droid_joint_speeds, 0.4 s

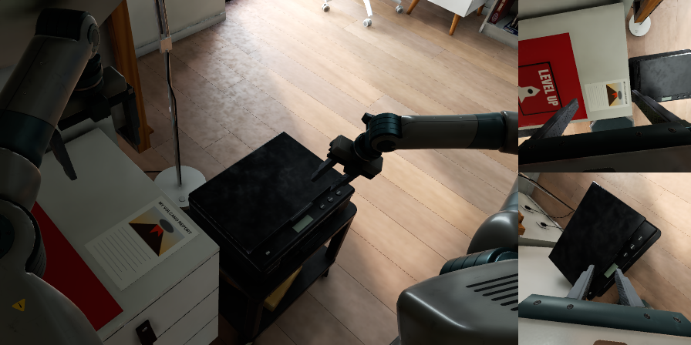R joints 115 89 -132 124 71 -55 99, 489 -479 731, 36 10 -93, -79 -50 -36, 50. L joints 107 3 -94 53 105 -98 50, 722 -6 982, 0 0 -100, 0 -100 0, 128. Torso joints 551. Camera 151 206 1606, 42 -50 -76, -70 -71 8

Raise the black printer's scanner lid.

[-1.02, -0.24, 0.44, -0.02, -1.10, 0.35, 1.58, 0.61, 0.00, 0.00, -0.01, 0.00, 0.01, 0.00, 0.00, 0.00, 0.000]
